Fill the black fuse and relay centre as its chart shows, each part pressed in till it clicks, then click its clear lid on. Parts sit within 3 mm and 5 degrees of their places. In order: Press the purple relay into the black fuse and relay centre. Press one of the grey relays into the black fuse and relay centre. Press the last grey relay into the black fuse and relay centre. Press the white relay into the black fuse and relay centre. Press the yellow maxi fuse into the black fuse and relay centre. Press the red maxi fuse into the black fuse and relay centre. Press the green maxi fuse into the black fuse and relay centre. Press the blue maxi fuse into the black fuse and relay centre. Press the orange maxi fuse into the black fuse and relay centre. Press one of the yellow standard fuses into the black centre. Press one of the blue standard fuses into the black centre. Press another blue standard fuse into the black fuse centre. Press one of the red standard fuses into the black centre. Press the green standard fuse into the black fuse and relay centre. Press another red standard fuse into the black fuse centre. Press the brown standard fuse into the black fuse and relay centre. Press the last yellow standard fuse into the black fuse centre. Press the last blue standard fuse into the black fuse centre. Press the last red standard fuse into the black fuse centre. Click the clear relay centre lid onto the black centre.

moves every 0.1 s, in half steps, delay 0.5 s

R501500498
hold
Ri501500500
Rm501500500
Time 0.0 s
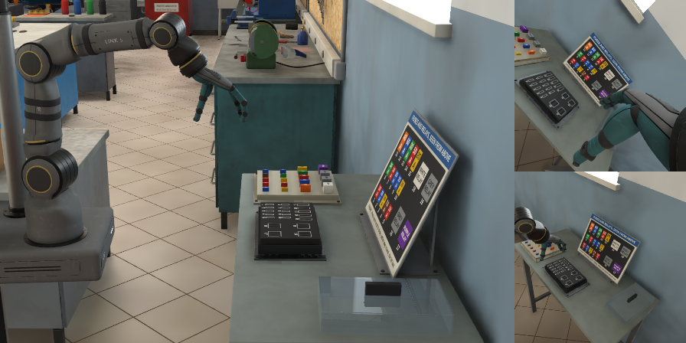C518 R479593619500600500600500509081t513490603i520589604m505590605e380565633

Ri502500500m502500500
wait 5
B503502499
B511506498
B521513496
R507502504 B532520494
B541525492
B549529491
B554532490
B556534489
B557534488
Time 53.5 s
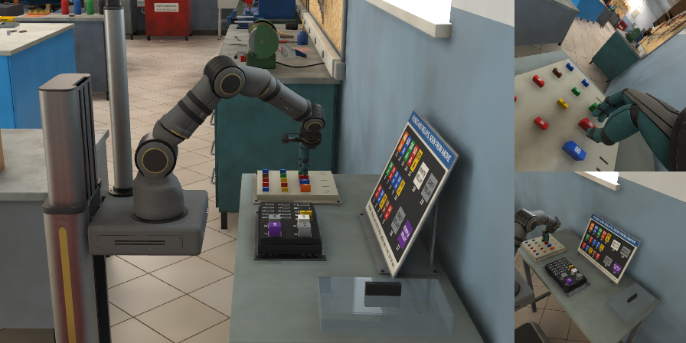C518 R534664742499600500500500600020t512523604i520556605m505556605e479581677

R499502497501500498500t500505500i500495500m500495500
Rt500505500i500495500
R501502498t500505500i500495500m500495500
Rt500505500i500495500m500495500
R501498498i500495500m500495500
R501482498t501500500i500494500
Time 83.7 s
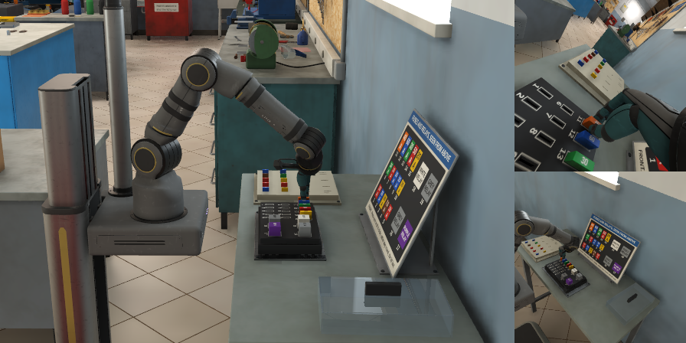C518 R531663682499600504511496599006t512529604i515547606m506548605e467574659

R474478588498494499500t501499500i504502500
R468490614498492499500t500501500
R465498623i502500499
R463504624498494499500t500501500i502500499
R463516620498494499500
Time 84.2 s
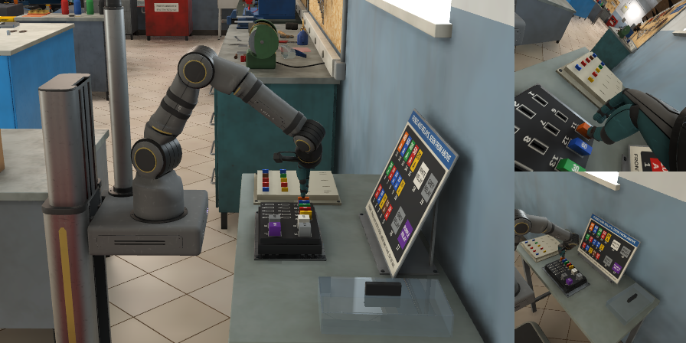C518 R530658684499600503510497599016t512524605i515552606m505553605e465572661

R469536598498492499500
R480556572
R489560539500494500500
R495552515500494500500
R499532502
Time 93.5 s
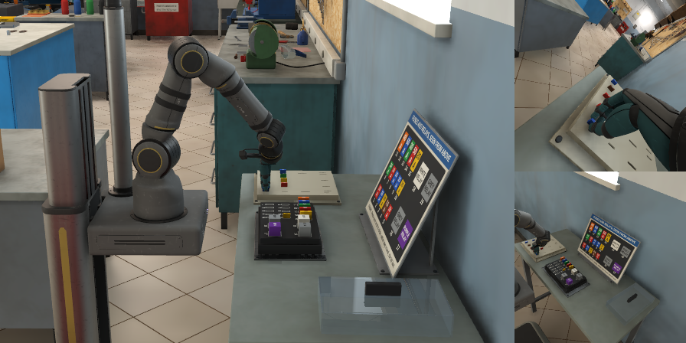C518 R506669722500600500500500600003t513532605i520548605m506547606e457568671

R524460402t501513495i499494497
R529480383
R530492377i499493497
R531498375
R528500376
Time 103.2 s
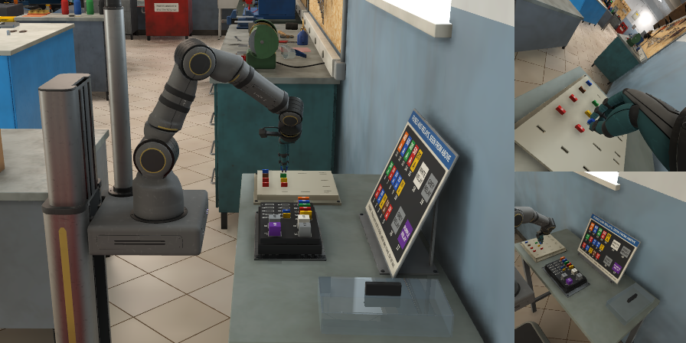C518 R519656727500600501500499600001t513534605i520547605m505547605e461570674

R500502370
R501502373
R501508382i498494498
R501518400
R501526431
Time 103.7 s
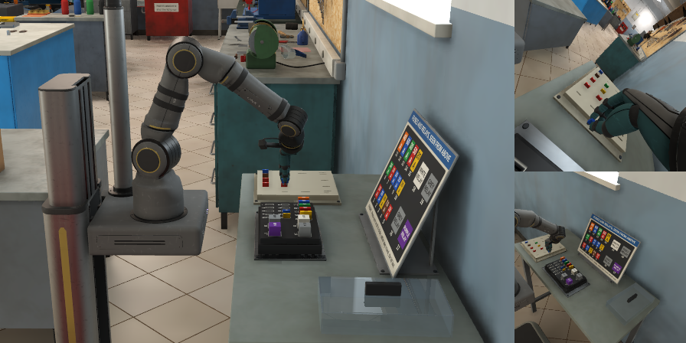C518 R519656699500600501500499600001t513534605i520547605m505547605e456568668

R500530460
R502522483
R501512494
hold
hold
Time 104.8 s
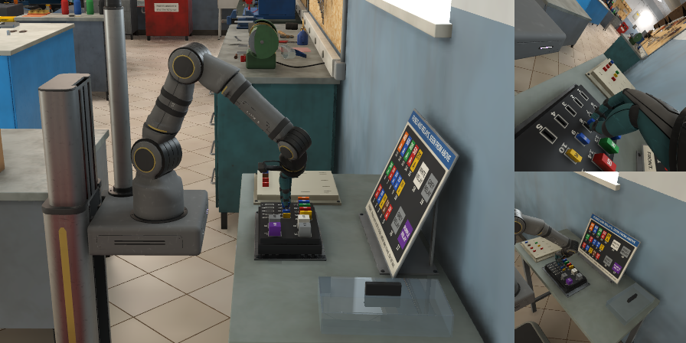C518 R518661670500600500499500600001t513534605i519547605m505547605e460570661

R501502498507498499500
R501504494512496499500
R501506494512496499500
R502510496507498499500
R501510498
R500508500
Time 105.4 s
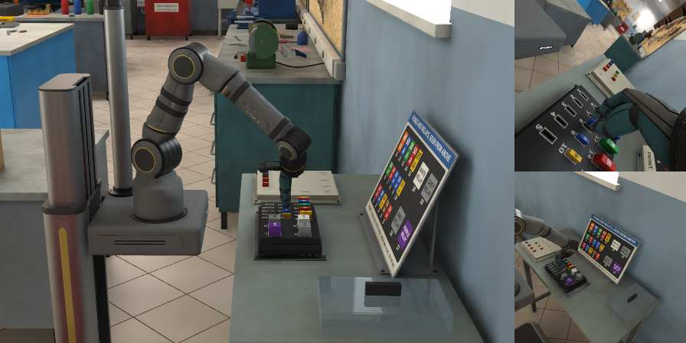C518 R518661670500600500499500600001t512534604i519547605m505546605e460570661

hold
R500504500
hold
hold
R500506500t502517493i499492497m499491495
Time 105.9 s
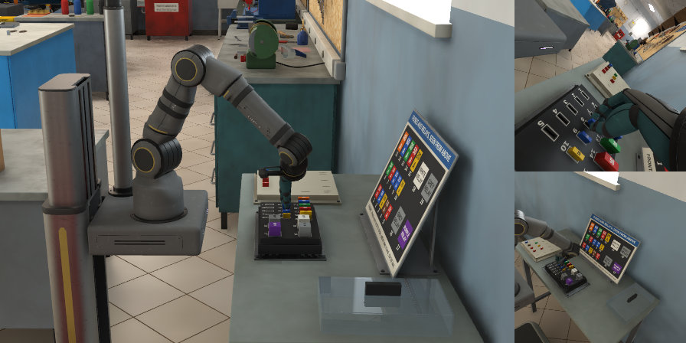C518 R519663670500600506497494600000t512534604i519547605m505546605e462571659

R500508500t502519492i499491497m499490495
R500510500
R501514498t502520492
R501518498
R501520498
hold
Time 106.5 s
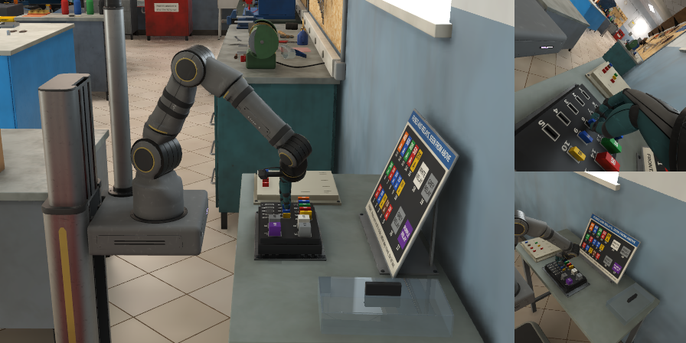C518 R518663670501600506498494600000t512534604i520547604m505546605e462571658

hold
hold
R502508501t501510497i499495499m500495498
R502504501t501500500i500499500m500499500
R500502500t500499500i500501500m500501500
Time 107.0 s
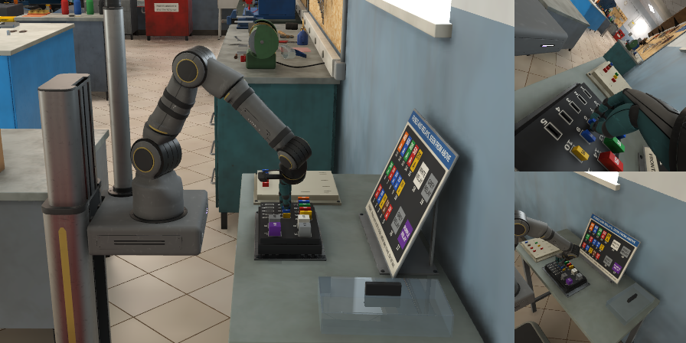C518 R518665670501600507497493600000t512534604i520546605m504546605e463572658

R501500498t500499500i500502500m500502500
R501494498t500498500i500503500m500502500
R502486501t500498500i500503500m500503500
R502472510t500496500i500504500m500504500
R501464525497500501500t500496500i500502500m500502500
R501470556
R499480587t501498500m501501500
R501492610498502499500t501497500i500502500m501502500
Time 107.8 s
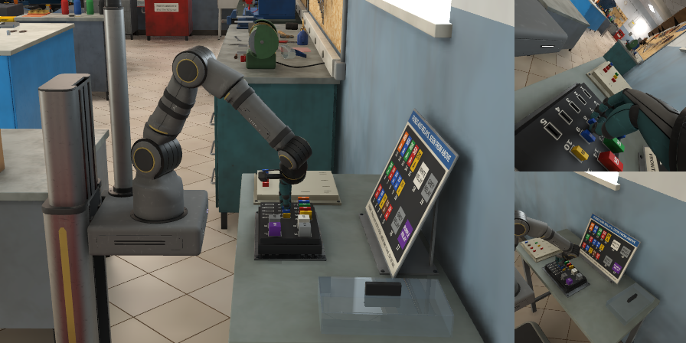C518 R518664670500600506498494600005t512531605i521549605m504549605e463572658

R500496621
R500498625498502499500
R500500625497500501500
R502500626
R503500624
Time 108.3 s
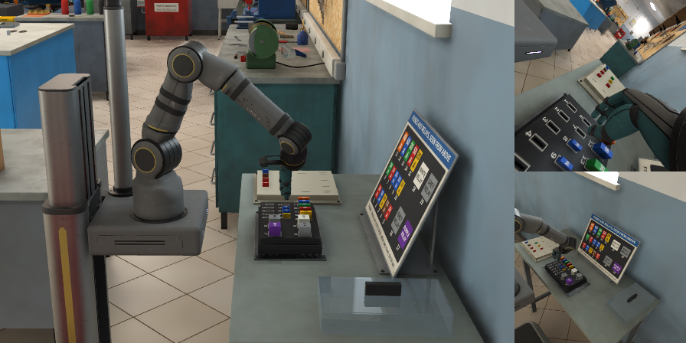C518 R519658681500600505498495600012t512527605i521552605m505552605e459570662

R500504625498502499500
R500510621
R501528601498502499500
R501544574
R502550541498500499500
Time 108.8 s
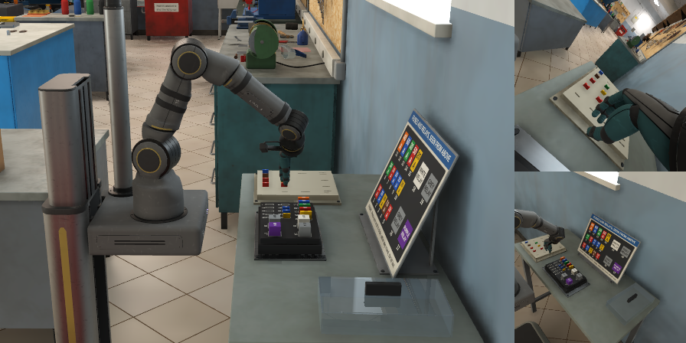C518 R519658708500600502498498600016t512525605i521554605m505553605e458569668

R502544519
R501528503
R501514498500502500500
hold
hold
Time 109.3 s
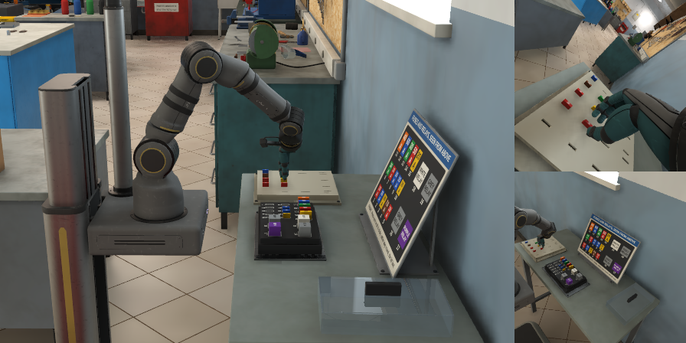C518 R519664731500600501499499600016t512525605i521554605m505553605e465572674

hold
hold
R499500497t500505500i499497500m500497500
R499502497t500507500i499495500m500495500
Rm500495500
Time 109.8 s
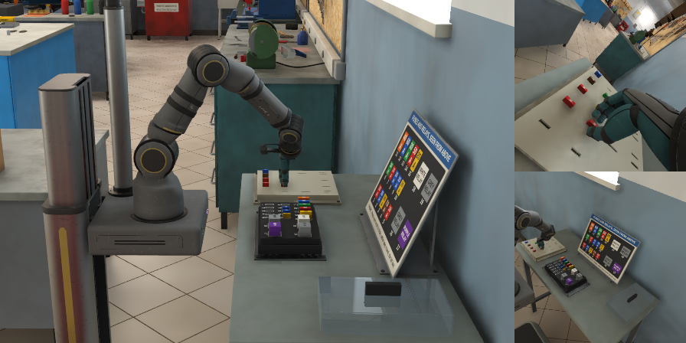C518 R519669732500600500500500600016t512525605i521554605m505553605e469574674

Rt500506500i500495500m500495500
Rt500506500i500495500m500495500
R501496498t500506500i500495500m500495500
R501484498t500503499i500498500m500499499
R502468496t501508497i499498499m500497498
R502448483t501513495i499496498m500495497
R500438464t502515494i499494497m499493497
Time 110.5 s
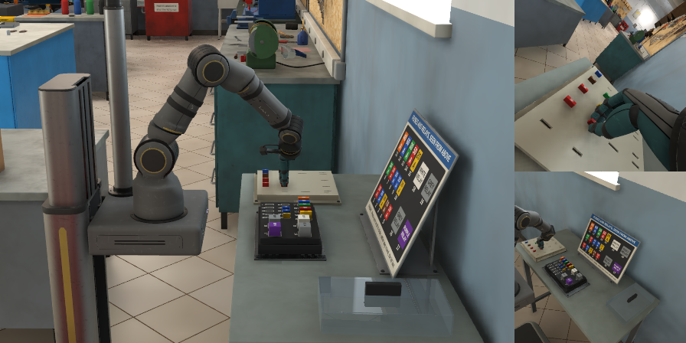C518 R519669732500600500500500600004t513532605i520548606m505548606e469574674

R499444430
R499458403i499493497m499492496
R500476384
R501490377
R499498377
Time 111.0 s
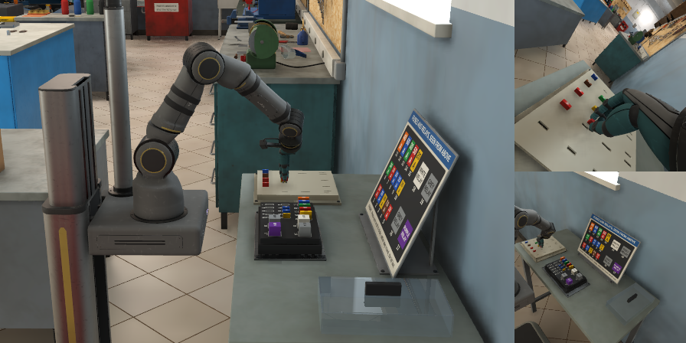C518 R519663731500600500500500600001t513533605i520547606m506547606e466572674

R500500375
R499502377
R500504379
R499510390
R500516406
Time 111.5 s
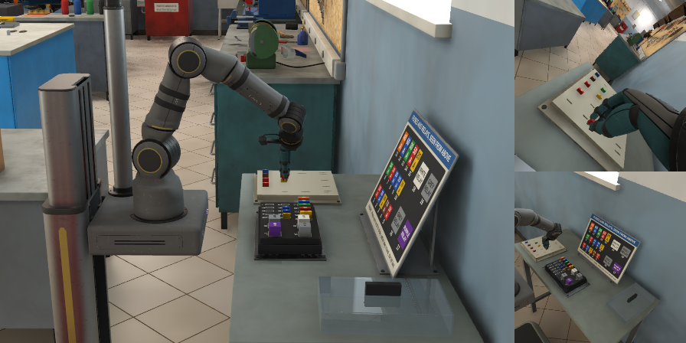C518 R519656709500600500500500600000t513533605i521546605m505546605e457568670

R499526435
R501530462
R501522485
hold
hold
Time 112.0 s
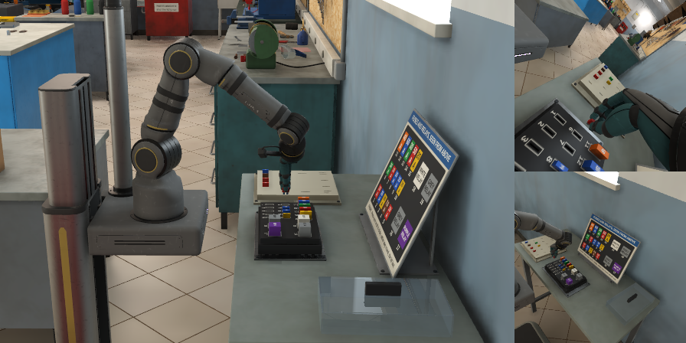C518 R519657683500600500500500600000t513533605i521546605m505546605e456568665

hold
R502500496505498498500
R501502494513496497500
R501508494
R500510496
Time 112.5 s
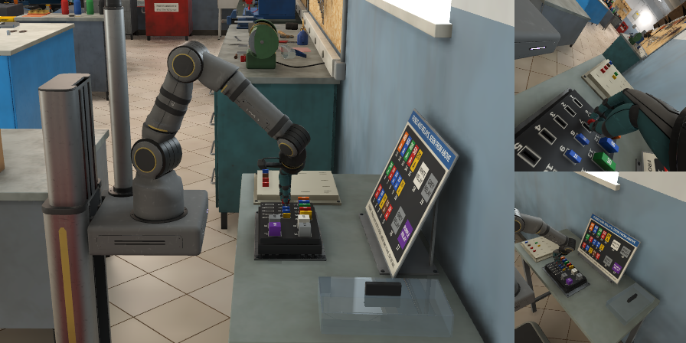C518 R518661676500600500500500600000t513533605i521546605m505546605e459569662

R501510498
R501508498
hold
hold
hold
R500506500t502519492i497491497m500491496
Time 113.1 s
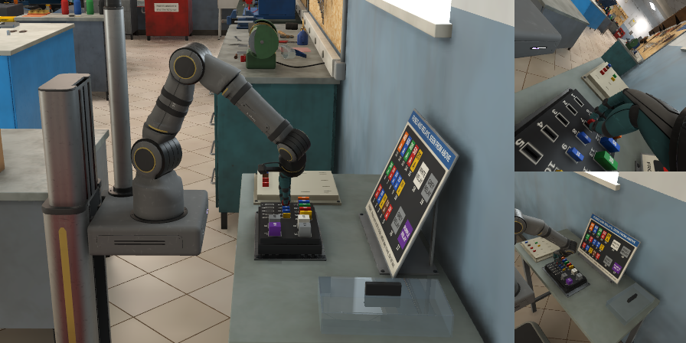C518 R518662676501600505498495600000t513533605i521546605m505546605e460570661

R500508500t502521491i497490496m499490495
R500510500m499490495
R503514499
R503518499t503521491
R503520499
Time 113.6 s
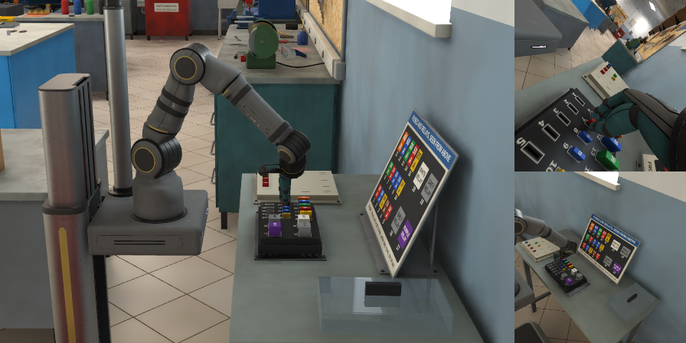C518 R518663676501600506498494600000t513533605i521546605m505546605e461571660

hold
hold
hold
R500506500t501511496i499495498m500495498
R500502500t500501500i500499500m500499500
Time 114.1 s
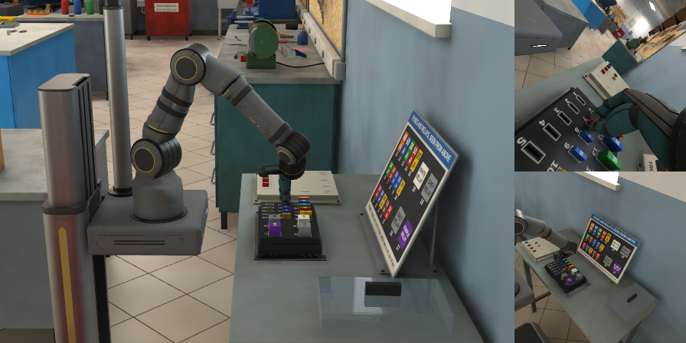C518 R518664676501600506498494600000t512534605i520546605m505546605e461571660

Rt500499500i500501500m500501500
R501500498t500499500i500502500m500502500
R501494498t500498500i500502500m500502500
R502486501t500497500i500503500m500503500
R501472512t500495500i500504500m500504500
R502464528m500503500
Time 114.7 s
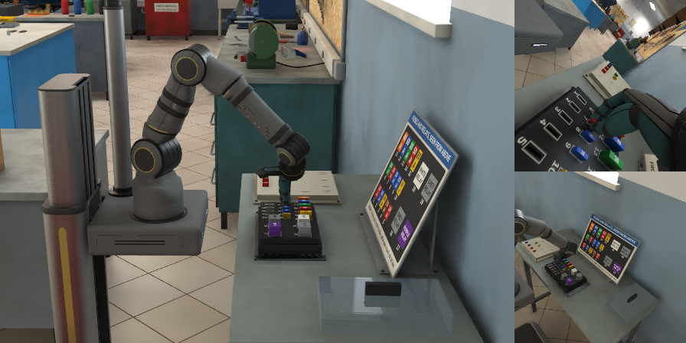C518 R518664676501600505498495600002t512532605i520547605m505547605e462571660

R501470561497500501500i500501500
R501482592t501498500i500501500m500501500
R500492616t501498500i500502500m500502500
R499496627
R500498630500502500500
R500500630498502499500
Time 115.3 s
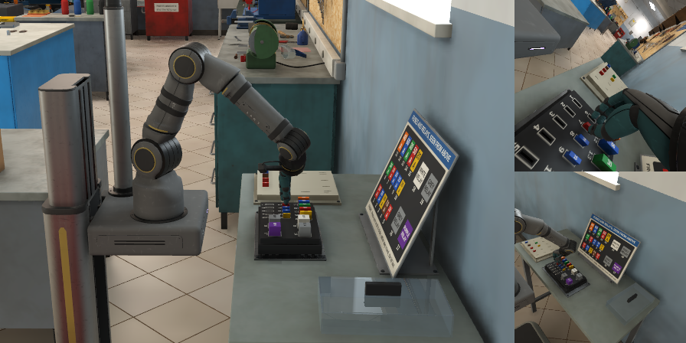C518 R519661677501600505498495600011t512528605i520552605m505551605e459570662

R500500630
R500500630498500499500
R500500630
R501498632500500500500
R502502631
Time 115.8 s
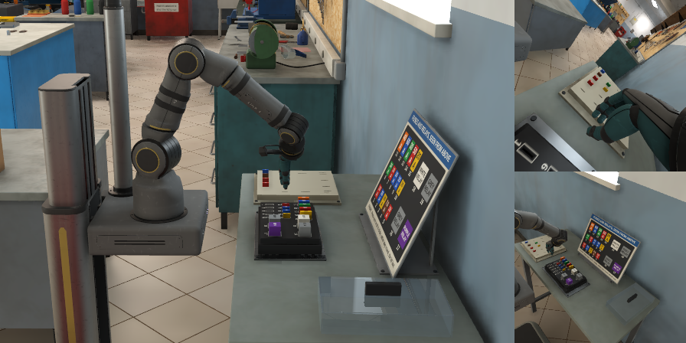C518 R519658701500600504498496600016t513525605i520554605m505553605e458569667

R502508626500502500500
R500526607498502499500
R501544583
R502552550498500499500
R503546521
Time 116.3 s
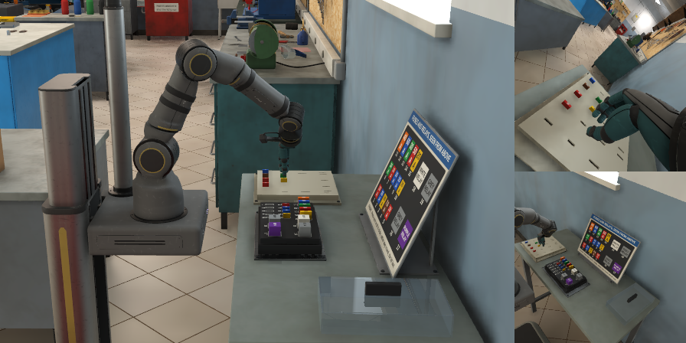C518 R519658730500600502499498600016t513525605i520554605m505554605e463571674

R501530503
hold
hold
hold
hold
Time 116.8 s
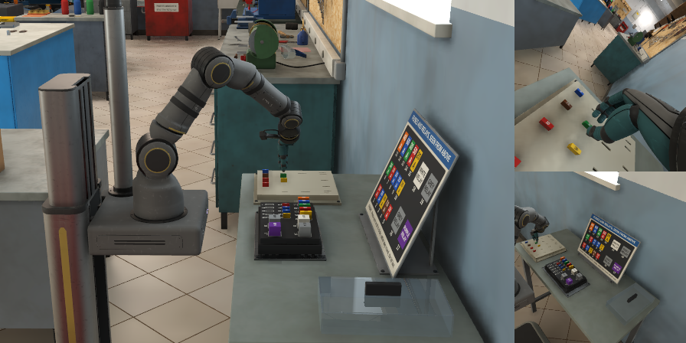C518 R519665753500600500499500600016t513525605i520554605m505554605e472577682

hold
hold
R502498496
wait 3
R501502498t500505500i500497500m500497500
Rt500507500i500495500m500495500
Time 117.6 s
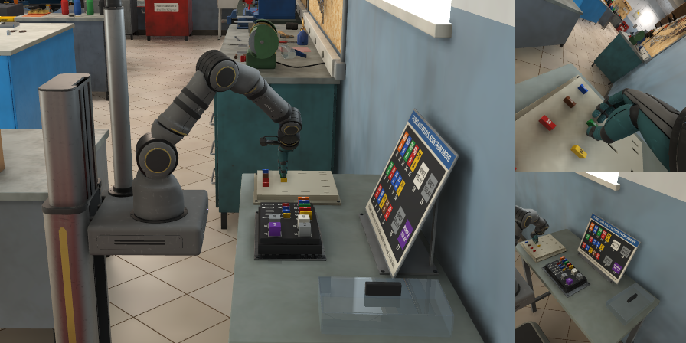C518 R519669753500600500499500600016t513525605i520554605m505554605e474578683

Ri500495500m500495500
Rt500507500i500495500m500494500
R498500499t500506500i500495500m500494500
R498498499i500495500m500494500
R500484500t500505498i500498499m500498499
R500466496t501510496i499497498m500497497
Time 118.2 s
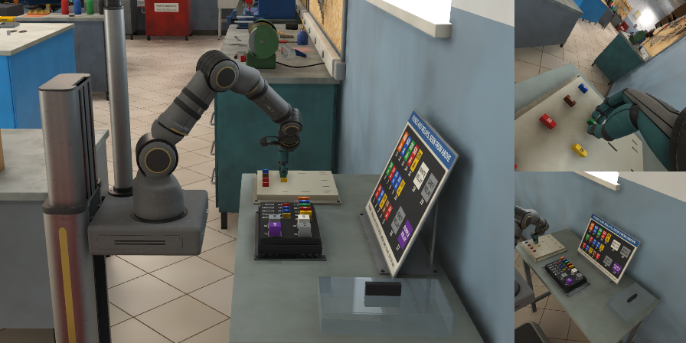C518 R519669753500600500499500600009t513529605i520551605m505550606e474579682

R502446479t501515494i499496497m500495496
R501434453t501516494i499494498
R501442422t501514495m499493497
R501460395
R501480377
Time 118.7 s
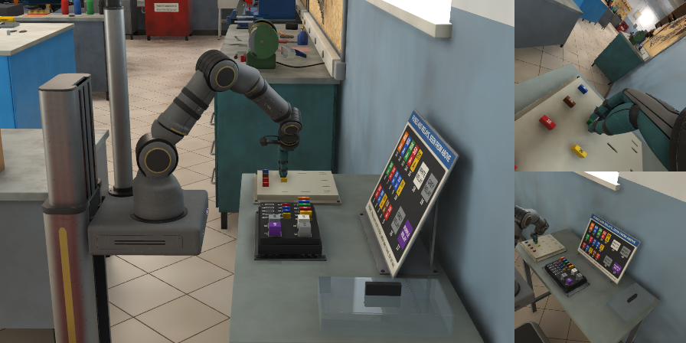C518 R519668753500600500499500600002t513532606i520547606m505546606e474578682

R500492370
R498498369499500502500
R500500370
R501500369
R501500369
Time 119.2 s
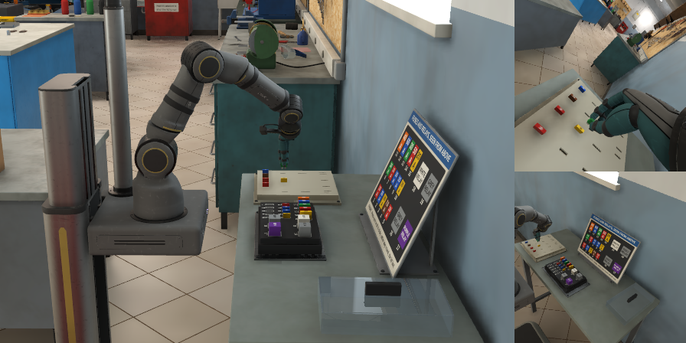C518 R519656739501600500499500600000t513534605i521547606m505547606e465572677

R501502369
R500504370
R501510382
R500516397
R499526430
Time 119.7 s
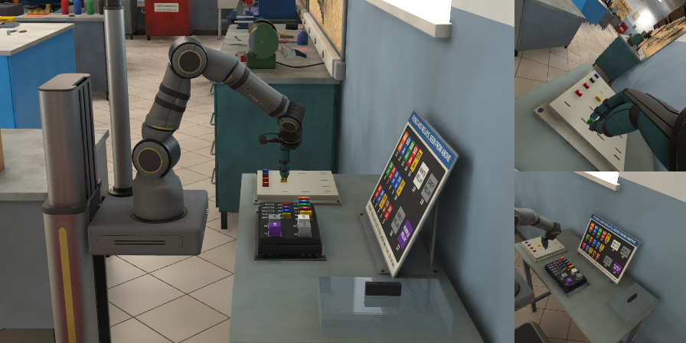C518 R519656711500600500500500600000t513534605i521547606m505547606e457568670

R501530458
R500522482
hold
R501502498
hold
